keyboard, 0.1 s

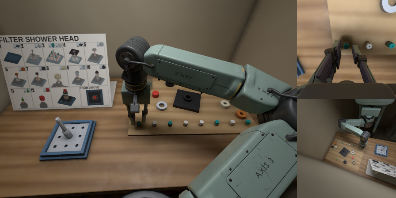R -37 407 331, 0 100 0, 100 0 0, 26. Base. Head -3 43. Camera 464, 0 69 73, 100 0 0

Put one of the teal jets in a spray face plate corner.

> f3 x3
